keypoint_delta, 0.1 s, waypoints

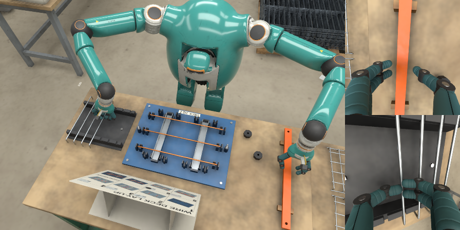R -380 1021 705, -31 95 9, -91 -32 26, 0, tips 0 -9 128, 12 7 129, -12 7 130. L 443 987 413, -4 99 -15, -96 0 26, 44, tips 0 31 145, 12 -30 147, -12 -30 147. Base. Camera 1045, -3 82 57, 100 4 0

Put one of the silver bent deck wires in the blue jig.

R500489501504502498496499499t500515490i500487493m500487493 L500500499504500499495500502t500500500i500500500m500500500 B500500500
